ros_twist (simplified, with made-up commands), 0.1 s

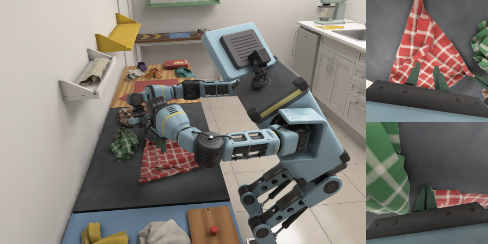R 665 -159 824, -18 28 -94, -85 -53 0, 2. L 580 57 900, 0 -9 -100, 53 -84 8, 33. Base. Camera 529 1168 1600, -4 -88 -46, -100 7 -4

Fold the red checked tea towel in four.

right_twist: {linear: {x: 0.000, y: 0.000, z: 0.000}, angular: {x: 0.00, y: 0.00, z: 0.00}}
right_gripper: {position: 0.000}
left_twist: {linear: {x: -0.089, y: -0.100, z: 0.015}, angular: {x: 0.24, y: 0.01, z: 0.62}}
left_gripper: {position: 0.033}
cmd_vel: {linear: {x: 0.000, y: 0.000}, angular: {z: 0.00}}
